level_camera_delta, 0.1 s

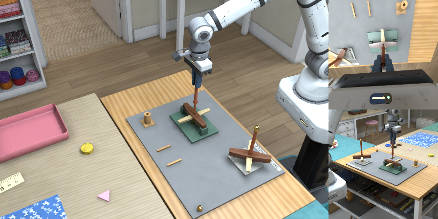R 123 824 1042, 1 100 0, -49 1 87, 11. Base. Camera 1953, 0 68 74, 100 0 0

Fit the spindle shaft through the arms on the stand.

R500510499500500500489 B500500500
